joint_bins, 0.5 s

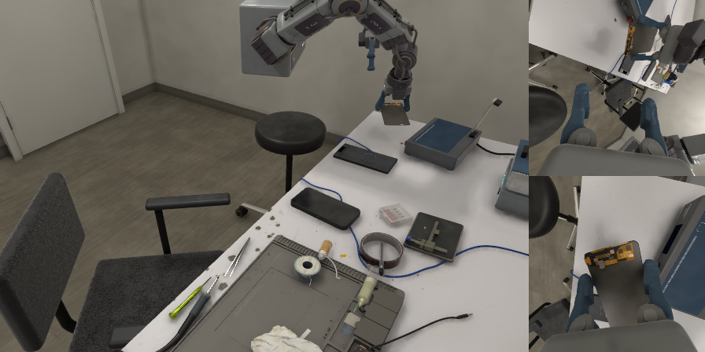R joints 132 21 34 105 26 -32 -102, 398 -122 114, -2 27 -96, 99 12 2, 70. L joints 154 15 18 130 -24 -15 14, 316 26 201, 6 -71 -71, -8 -71 70, 72. Torso joints 387. Base. Camera 300 -1301 629, -21 80 -57, 97 25 -1

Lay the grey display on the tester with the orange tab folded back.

128 128 128 127 128 128 128 231 128 128 128 128 128 128 128 255 128 136 154 132
